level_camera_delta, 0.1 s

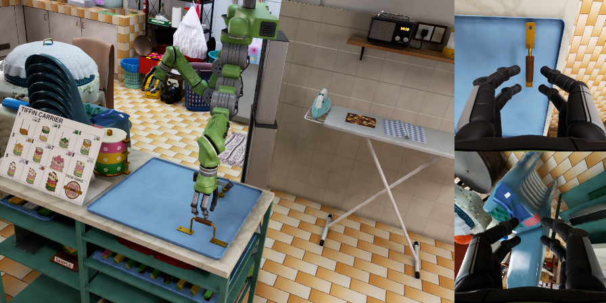R -362 769 2187, -52 85 8, 40 33 -86, 35, tips 18 -26 147, 18 25 146, -18 25 146, -18 -26 146. L 13 817 1135, 0 100 0, -38 0 -93, 32, tips 18 24 146, 18 -24 147, -18 -23 146, -18 24 147. Base. Camera 1761, 5 46 89, 99 -11 0

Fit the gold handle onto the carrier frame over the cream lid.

R500500500500500500501t500500500i500500500m500500500r500500500 L500516501500500500501t500500500i500500500m500500500r500500500 B500500500
